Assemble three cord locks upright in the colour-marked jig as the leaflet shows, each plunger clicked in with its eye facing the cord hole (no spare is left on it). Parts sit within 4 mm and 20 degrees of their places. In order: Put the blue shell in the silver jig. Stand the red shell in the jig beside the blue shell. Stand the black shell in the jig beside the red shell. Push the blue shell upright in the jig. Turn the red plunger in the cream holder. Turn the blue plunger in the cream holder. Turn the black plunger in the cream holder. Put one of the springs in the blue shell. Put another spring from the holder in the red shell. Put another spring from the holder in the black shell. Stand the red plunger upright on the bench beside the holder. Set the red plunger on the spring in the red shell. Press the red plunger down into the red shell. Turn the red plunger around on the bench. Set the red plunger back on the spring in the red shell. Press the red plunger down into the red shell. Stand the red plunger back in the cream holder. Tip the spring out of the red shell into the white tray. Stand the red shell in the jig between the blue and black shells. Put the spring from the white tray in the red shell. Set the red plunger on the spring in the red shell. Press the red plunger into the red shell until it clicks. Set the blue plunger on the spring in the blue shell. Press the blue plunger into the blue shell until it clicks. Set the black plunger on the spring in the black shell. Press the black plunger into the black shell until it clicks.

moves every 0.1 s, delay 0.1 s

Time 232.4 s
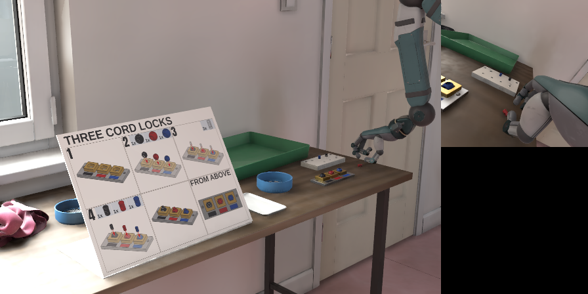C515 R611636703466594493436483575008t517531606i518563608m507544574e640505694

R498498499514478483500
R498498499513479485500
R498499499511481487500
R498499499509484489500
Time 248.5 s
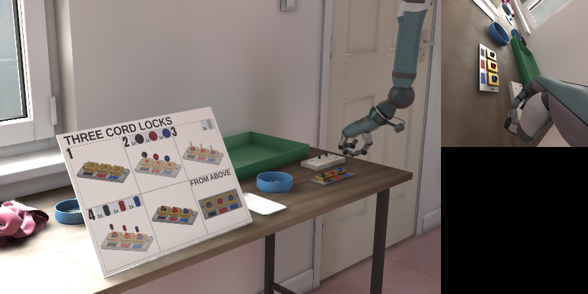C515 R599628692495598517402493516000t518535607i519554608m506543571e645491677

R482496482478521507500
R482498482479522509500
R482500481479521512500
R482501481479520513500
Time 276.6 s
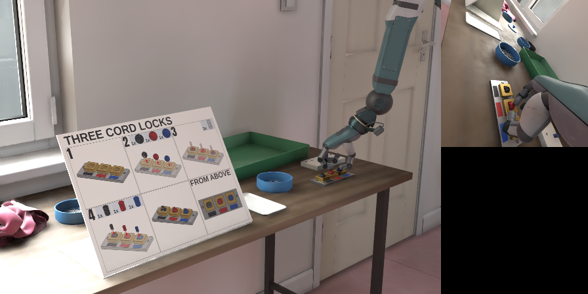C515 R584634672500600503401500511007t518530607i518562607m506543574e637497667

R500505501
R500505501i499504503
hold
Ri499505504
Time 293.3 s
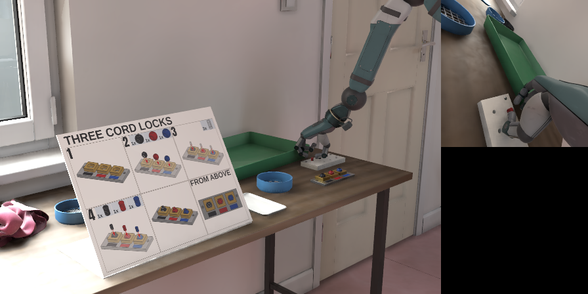C515 R572634707499599511403496525009t517530606i518565608m507543574e637502683

R500493500505494499500
R500495500504495499500
R501497500502497499500
hold
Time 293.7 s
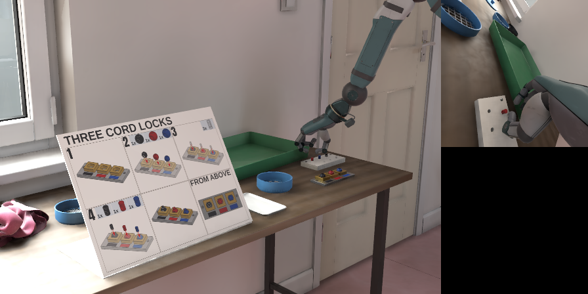C515 R572631707499598517402496517009t517530606i518565608m507543574e638501682

hold
hold
R501497495497503502500
R503494488494507504500
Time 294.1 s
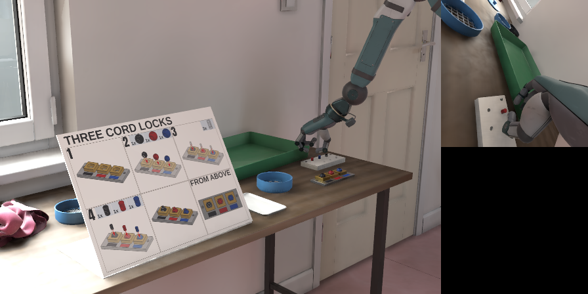C515 R572630707499599516402496518009t517530606i518565608m507543574e638500682

R506491479489512508500
R509490471485516511500
R510492466482518512500
R510495463480518512500
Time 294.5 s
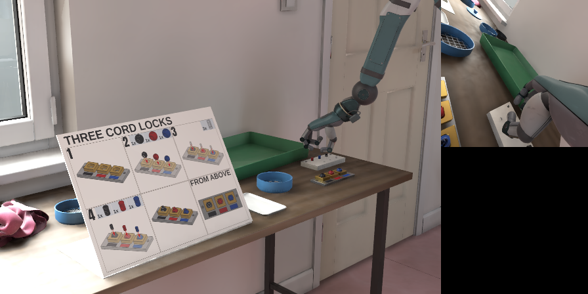C515 R575627697488599501408489537009t517530606i518565608m507543574e640497679

R510501463479518512500
R511507463478517511500
R509511467480514510500
R507514473482512509500
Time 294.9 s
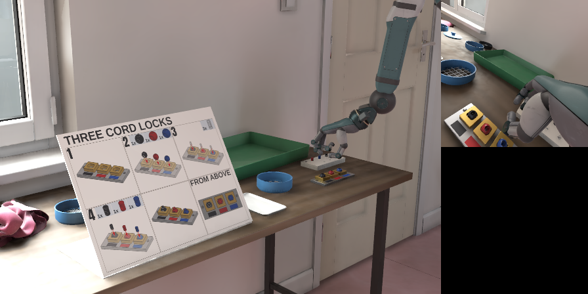C515 R579628679467591474424491564009t517530606i518565608m507543574e637498673

R506515478485510507500
R505515483488507505500
R503514490493504503500
R501512496
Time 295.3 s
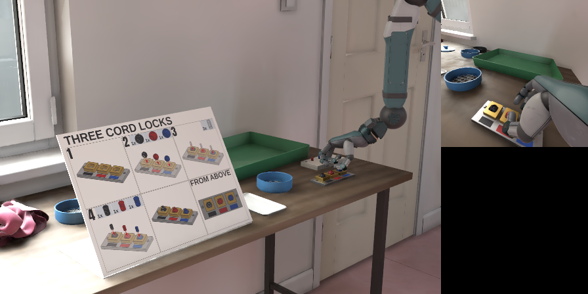C515 R581634672457582463432497573009t517530606i518565608m507543574e631506671

R500508499
R500504499
hold
hold
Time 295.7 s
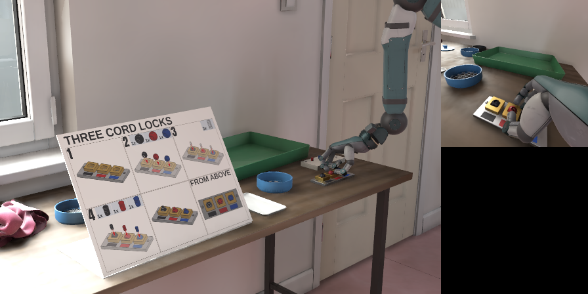C515 R581636671456582463432497573009t517530606i518565608m507543574e630508671

hold
Rt500504500i500495500
R499500501
Ri500495500
Rt500502500i501495500
R500500500t500502500i501495500
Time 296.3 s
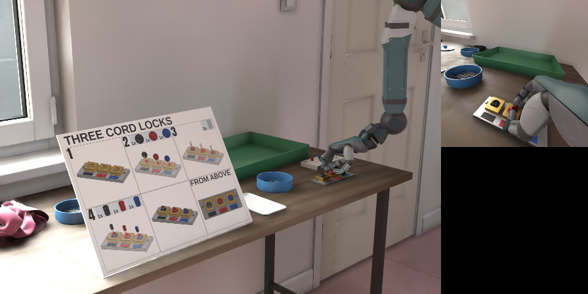C515 R580636671456582463432497573004t518533606i518560608m507543574e630508671

Rt500497500i501495500
Rt500499499i500499499
Rt500501498i500499498m500500498
Rt500503499i500498498m500500497
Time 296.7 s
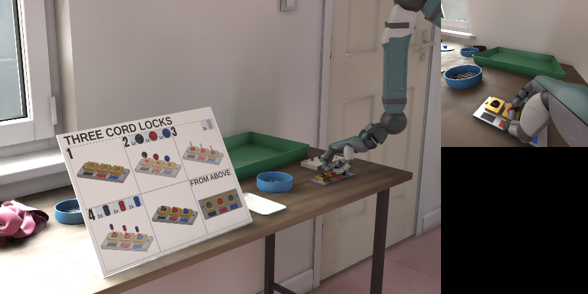C515 R580636671456582463432497573003t518532606i519557609m507543574e630508671

hold
Rm500500497
Rm500500497
hold
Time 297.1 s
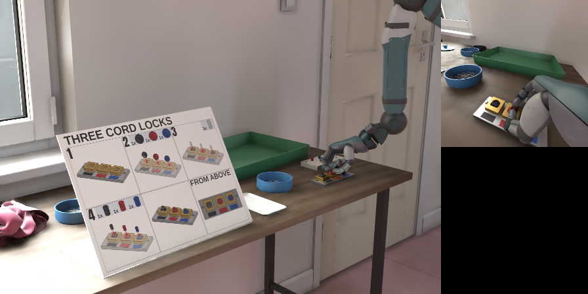C515 R580636671456582463432497573002t518533606i518557608m507543571e630508671

hold
R500499500
hold
R500498500
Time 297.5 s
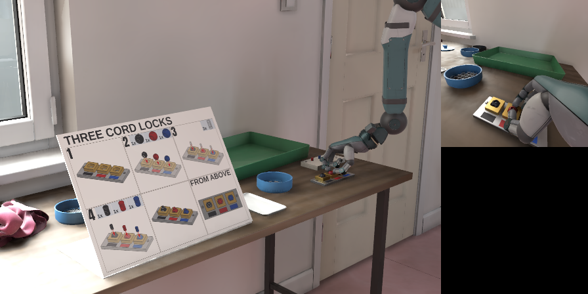C515 R580636671456582463432497573002t518533606i518558608m507543569e630508671

R500497500
R500495500
R500495500
R500494500
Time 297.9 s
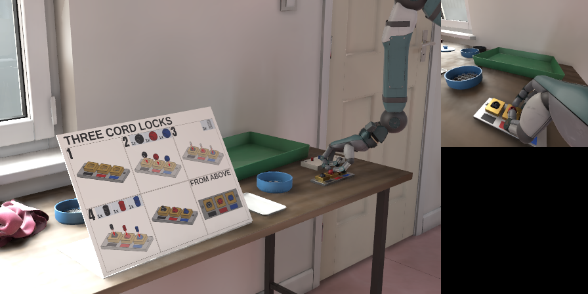C515 R580635671456582463432497573002t518533606i518558608m507543569e631506671

R500494500
hold
hold
hold
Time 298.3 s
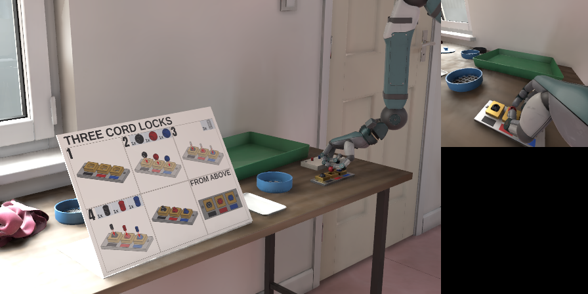C515 R580633671457582463432497573002t518533606i518558608m507543569e632505671

R497492497
R493483493500498500500
R482476482500495500500
R470475470499493501500
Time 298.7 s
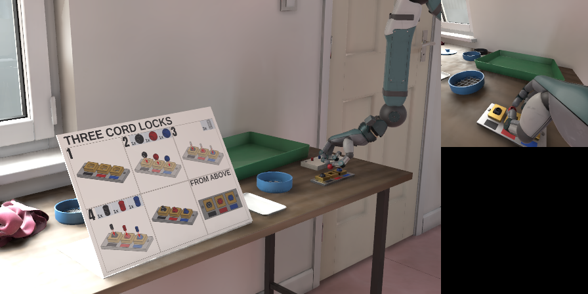C515 R578628669457582462431497572002t518533606i518558608m507543569e635500668

R462477461499491501500
R458481457500490500500
R457487455500490500500
R456493454499491501500
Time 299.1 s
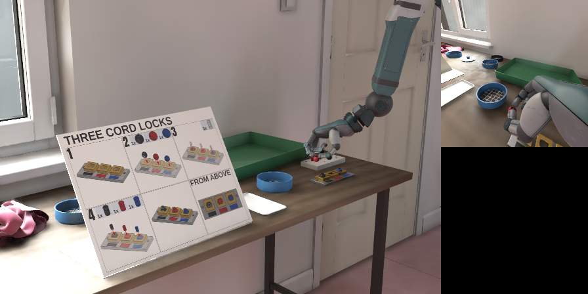C515 R562619653462582456422497562002t518533606i518558608m507543569e636497658

R456499454499492501500
R456504455499492501500
R458510457499493501500
R461516460499494501500
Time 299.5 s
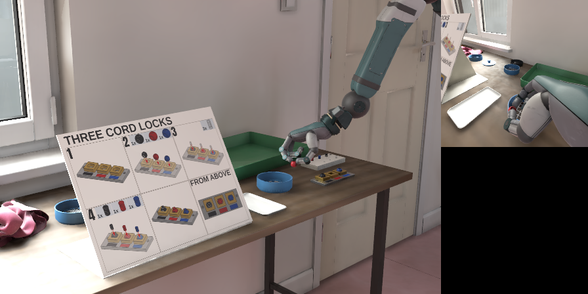C515 R544619633467581451415497552002t518533606i518558608m507543569e630505650

R467521465499495500500
R472523471499496500500
R477523477499497501500
R481522481499498501500
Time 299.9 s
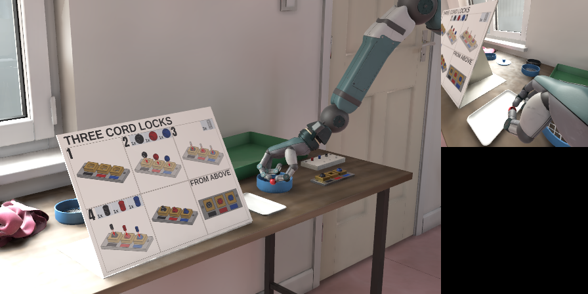C515 R530628619471580448411498546002t518533606i518558608m507543569e624519643

R486520486
R490517491500499501500
R495512496
R499508499
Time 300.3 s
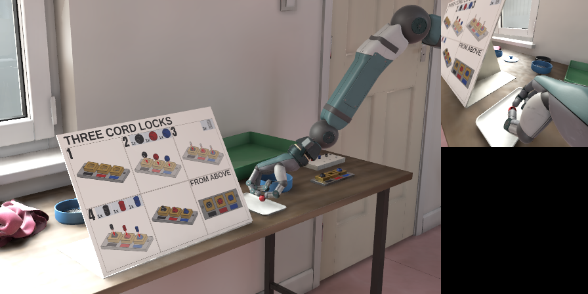C515 R525636613472580447410497544002t518533606i518558608m507543569e621528641

R500505501
R500503501
hold
hold
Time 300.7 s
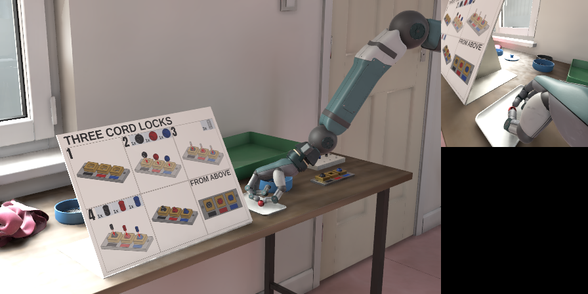C515 R525638613471580447410497544002t518533606i518558608m507543569e620529641

Ri500498499
R500501500t500501500i500499500
Rt500499500i500501500
Rt500496501i500503500
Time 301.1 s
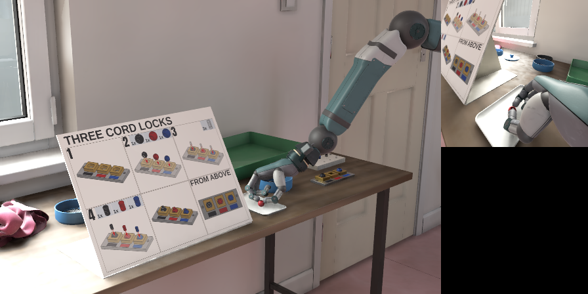C515 R525638613471580447410497544002t518533606i518558608m507543569e620529641

R500501500t500494501i499506500
Rt500495500i499508500m500500503
Rm500500504
Rm500500504
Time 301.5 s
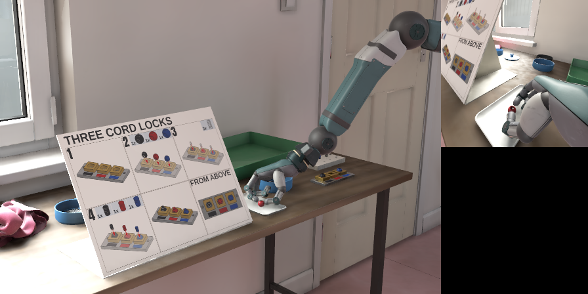C515 R525638613471580447410497544010t518528607i518563608m507543569e620530641

Rm500500503
hold
hold
R500498500
R500496500
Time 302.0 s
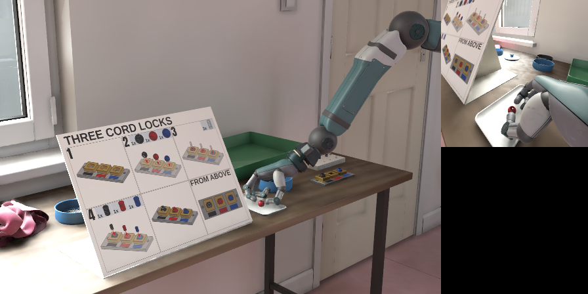C515 R525638613471580447410497544012t518527607i517566608m507543574e620530641

R500492500
R500488500
R500486500
R501486500
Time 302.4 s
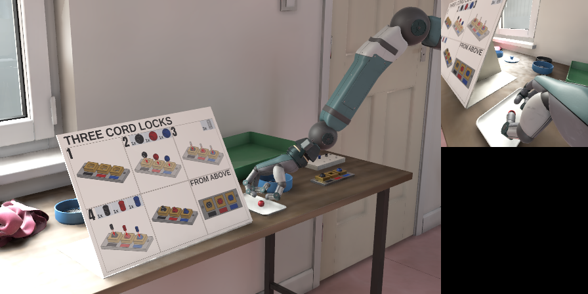C515 R525633613471580447410497544012t518527607i517566608m507543574e621526641

R500488500
R500492500
R500497500
hold
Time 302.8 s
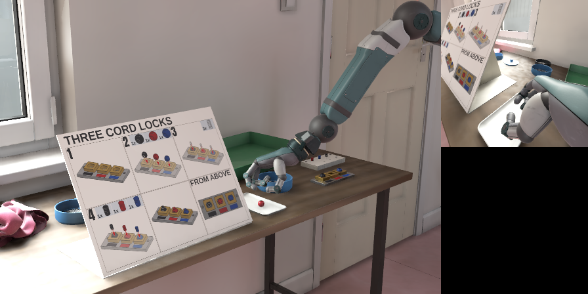C515 R525630613471580447410497544012t518527607i517566608m507543574e622523642

hold
Rt500500501i500501502
Rt500494509i498509511
Rt499480517i497523517
Rt499469516i498532513
Rt498469509i500526506
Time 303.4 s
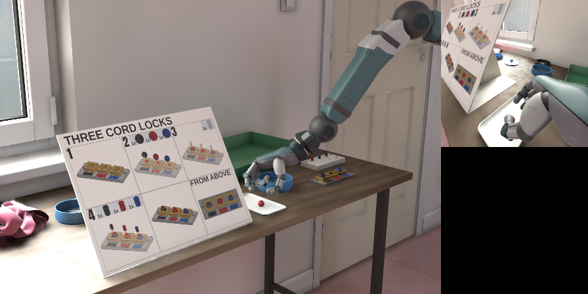C515 R525630613471580447410497544023t518521615i515576619m507543574e622523642

Rt499478501
Rt499489499i501507499
Rt499495499i500504499
hold
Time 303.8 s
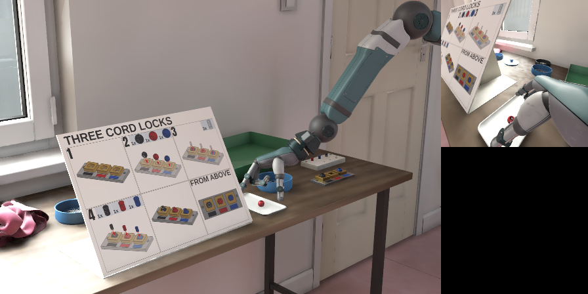C515 R525630613471580447410497544069t516489623i515604624m507543574e622523642

Rt499507501i500494501
R500498500502498500500t499513501i500488501
R500496499506495501500t500516501i500487501
R501496498510491503500t500513500
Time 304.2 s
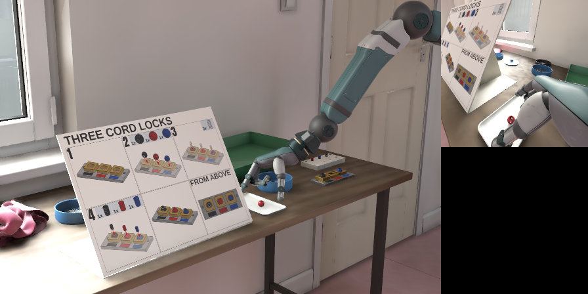C515 R525629613472581448410496543057t515497624i515595626m507543574e623523642

R501498498514488504500t500512500i500491499
R501500498517485505500t500514500i500489500
R501500497519484505500t500514500i500488500
R501500496519484505500t500511500i500488500
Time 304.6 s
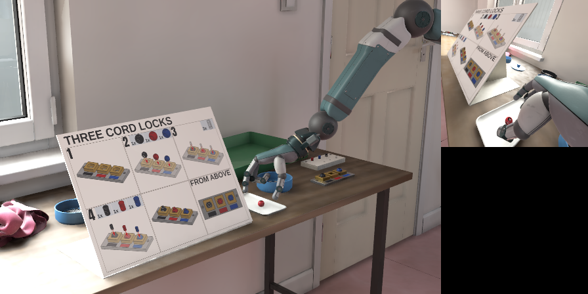C515 R525629613475589462404483523035t515513624i515583625m507543574e623522641

R501500496519484505500t500509500i500488500
R502500496520483505500t500508500i500488500
R502500497520483506500t500498500i500499500
R503501497519484506500t501506498i501492498m500500499
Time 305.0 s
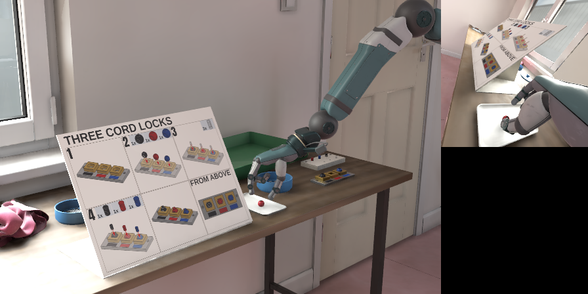C515 R526629612475595481404474496019t515523625i515571626m507543574e623522640

R503501497519484505500t500503500i500497500m499500500
R503501496519484506500t500504500
R503501496519484506500t499502501
R503502497520484506500t500506499i500493498
